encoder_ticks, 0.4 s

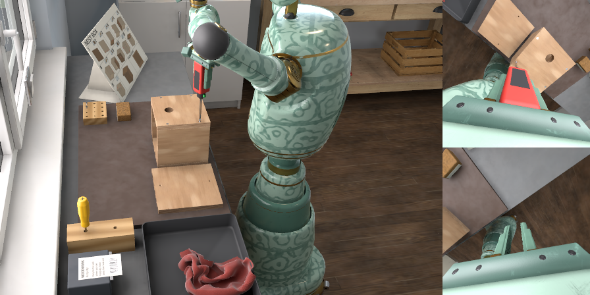R joints 131 66 -124 113 132 -98 72, 424 -341 287, 2 2 -100, 0 -100 -2, 20. L joints 143 40 -114 134 149 -89 158, 303 149 357, 1 2 -100, 77 -64 -1, 42. Torso joints 368. Base. Camera 33 1634 1215, 10 -80 -59, -98 -17 6
3535,2794,637,3330,3550,930,2871,20,3680,2498,751,3569,3739,1038,3842,42,368,0,0,2048

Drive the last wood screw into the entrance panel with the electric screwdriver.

3534,2791,637,3327,3552,930,2871,20,3660,2503,745,3580,3707,1054,3839,32,367,0,0,2048
